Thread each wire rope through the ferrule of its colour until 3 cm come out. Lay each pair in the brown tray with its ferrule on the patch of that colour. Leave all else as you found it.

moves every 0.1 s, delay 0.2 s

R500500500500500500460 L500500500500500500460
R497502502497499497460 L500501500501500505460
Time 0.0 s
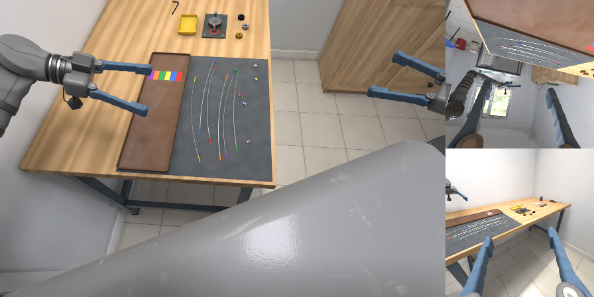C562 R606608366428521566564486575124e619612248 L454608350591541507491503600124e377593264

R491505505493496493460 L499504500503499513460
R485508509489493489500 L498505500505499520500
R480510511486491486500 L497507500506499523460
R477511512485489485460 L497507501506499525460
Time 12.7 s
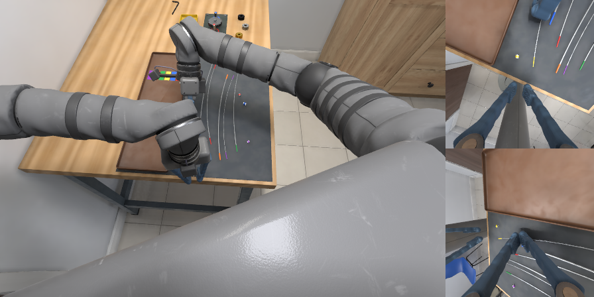C562 R475647345500584445484554582000e547590343 L482646304500600500598500521014e401565298

R502499505
hold
hold
hold
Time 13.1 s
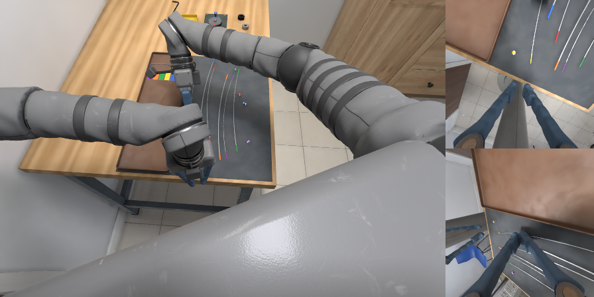C562 R476647348509581442487559580000e541585345 L483646303500600500598500521014e401566298

R500504500501501500500
R501508500
R501510500
R501509500
R501506495
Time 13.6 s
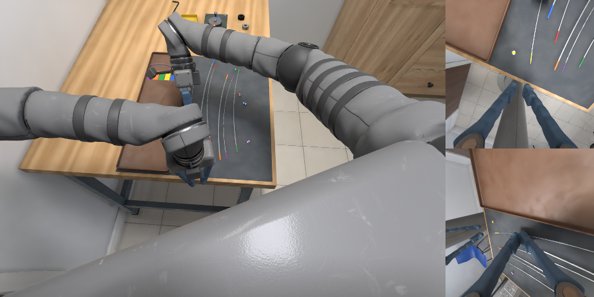C562 R476649348509581442488558580000e542586344 L483646303500600500598500521014e401566298

R502504487
R504503472
R506503459
R507503446
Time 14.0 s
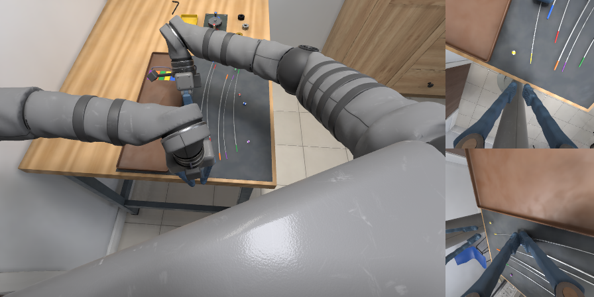C562 R476650347509581443488558581000e544588344 L483646303500600500598500521014e401566298

R508503439e527530485
R509503435e525532482
R509503435e522529483
R509504440e519522486
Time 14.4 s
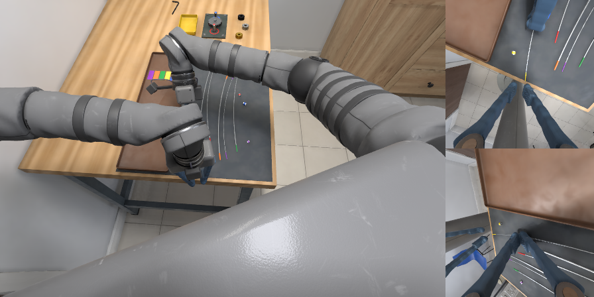C562 R478650332508582443488557581000e552596340 L483646303500600500598500521014e401566298

R508505447
R506505462
hold
hold
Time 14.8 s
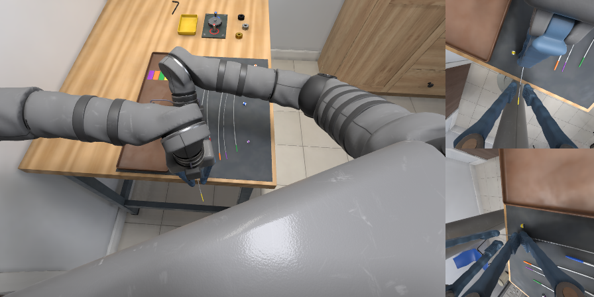C562 R480650314508582444488557581000e557601337 L483646303500600500598500521014e401566298

R502505492
hold
hold
R502505491 L500508500
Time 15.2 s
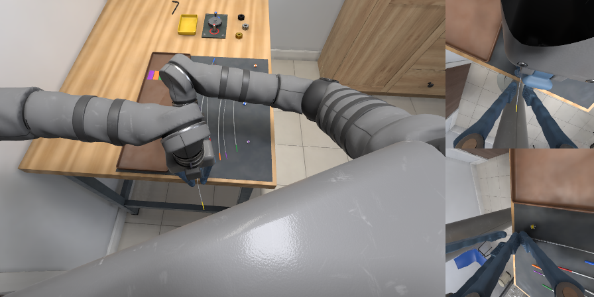C562 R481650313508582443488557581000e558602336 L483646303500600500598500521014e401566298

R503505489 L499516500500501500500e500512497
R503505488 L499519499
L499516500
L500510500
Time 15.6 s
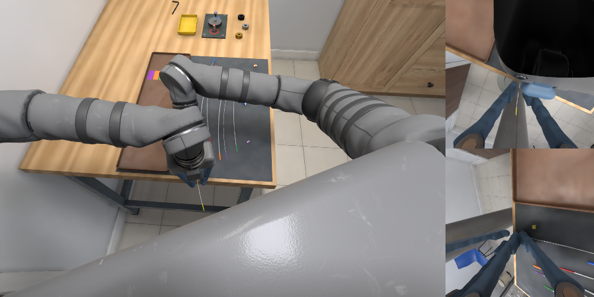C562 R481650311508582443488557581000e558602336 L483650303500600500598500521014e401568298

hold
L500504500500500500486
hold
hold
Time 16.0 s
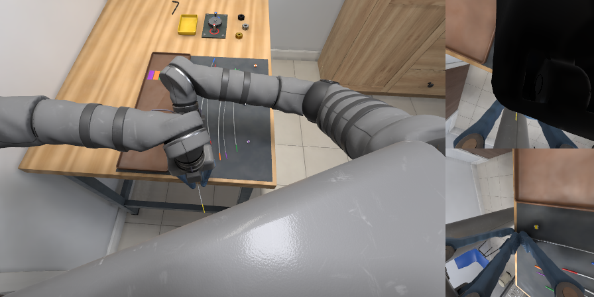C562 R481650311508582443488557581000e558602336 L483651303500600501598500520014e401569297

hold
L499504500
hold
hold
hold
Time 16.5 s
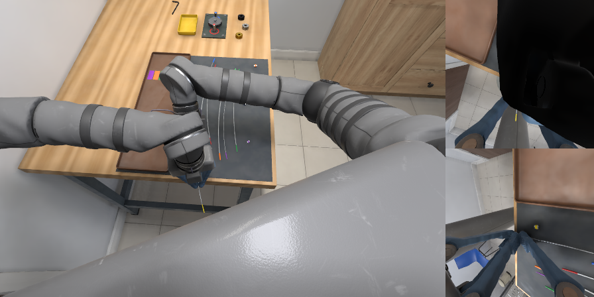C562 R481650311508582443488557581000e558602336 L483652303500600500598500520000e401570297

R501496497500500500500
R502487499501500502500
R503482503504502507500
R504481509507503513500
R508486512510504517500
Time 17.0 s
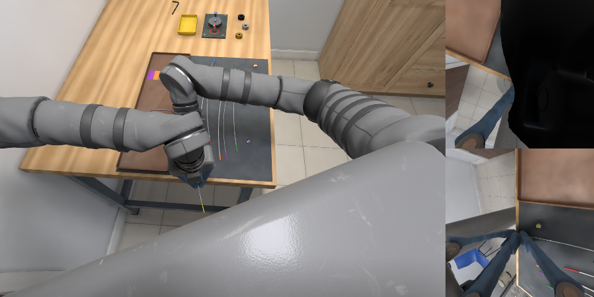C562 R481647311506583444487556582000e560602336 L483652303500600500598500520000e401570297

R511492514511504519518
R513496515512505520500
R514498516512505520500e552512474
R514500516513505520500 L500499500
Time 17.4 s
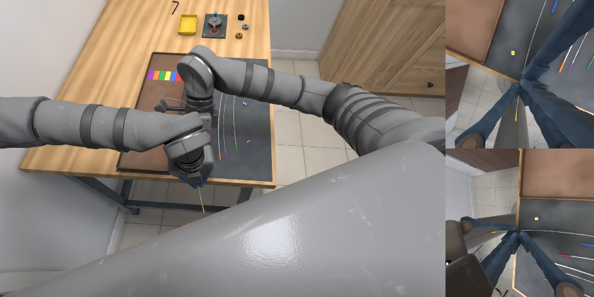C562 R484644315488588454481543588000e573603333 L483652303500600500598500520000e401570297

R515500516513505519500 L499496502
R515501516513505519500 L498491508
R515500516513505520500 L497487517
R514501516512505520500 L494489529
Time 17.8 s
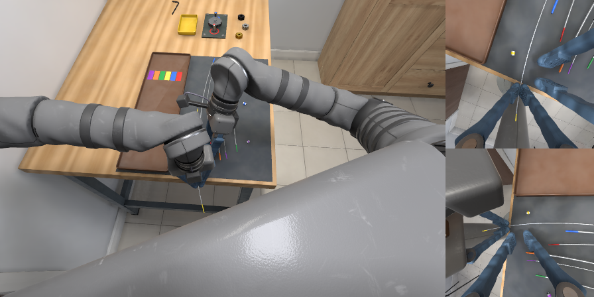C562 R489644319467588467479526594018e589607323 L482651304500600500598500520000e401569297

R514501516512505520500 L492493539
R514501516512505520500 L490497546500501500500e500493502
R513501515512504518500 L490499549501502501500e502494502
R510500511509503513500 L490500550502504501500
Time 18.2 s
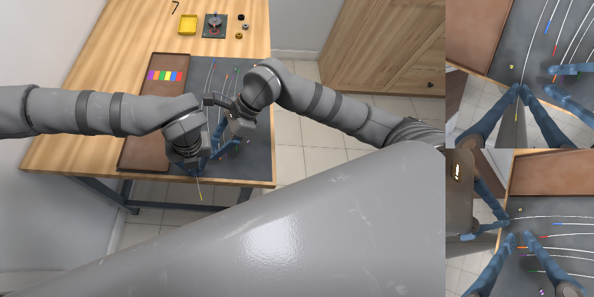C562 R493644325444581482480508598018e605608310 L480648316500600500598500520000e400565298

R506500507506502508500 L489500551503504501500
L489499552504505500500
L489499551504504500500
L489500551503505500500
